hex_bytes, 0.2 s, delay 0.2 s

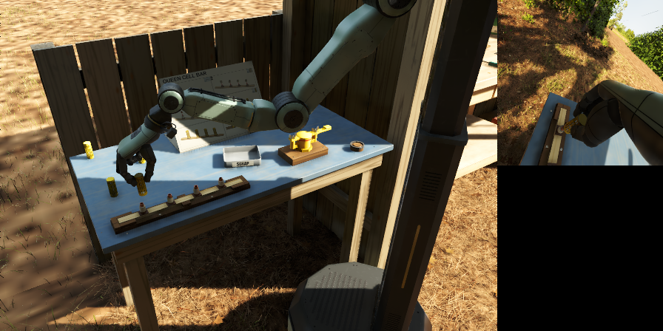R -334 651 974, 1 100 0, -97 1 -22, 17, tips 20 38 148, 30 74 149, 7 75 149, -14 51 67. Base. Camera 1641, -1 53 85, 100 2 0

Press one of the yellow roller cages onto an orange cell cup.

80280E80D8007FF809FB1800800800800800800800800800800800800800800800
